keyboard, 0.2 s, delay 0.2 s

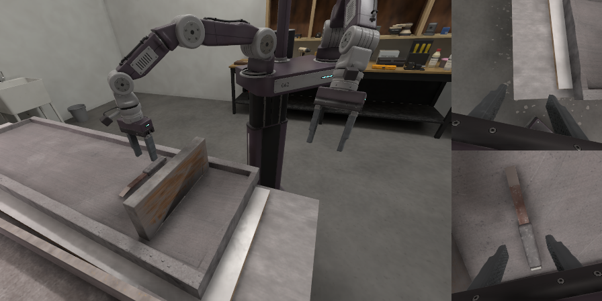R -320 405 606, 0 100 0, -90 0 45, 66. L 259 316 484, -26 91 -33, -78 0 63, 70. Camera 540, -4 56 83, 100 7 0

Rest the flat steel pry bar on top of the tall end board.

R> a2 f24 w1 q1
